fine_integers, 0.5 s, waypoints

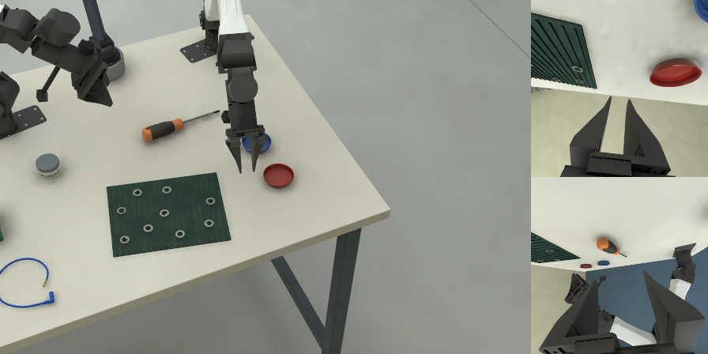R 207 -85 121, 33 72 -61, -93 35 -8, 75. L 536 86 68, 63 -26 -73, 38 93 0, 26. Camera 1582 -594 1398, -55 39 -74, 55 83 2
20709,-8544,12071,-13380,18570,5624,7500,53558,8617,6777,4636,23543,-1794,2624

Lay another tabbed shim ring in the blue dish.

20711,-8548,12072,-13378,18571,5622,7500,58157,-1663,5788,4568,23163,-1959,2624
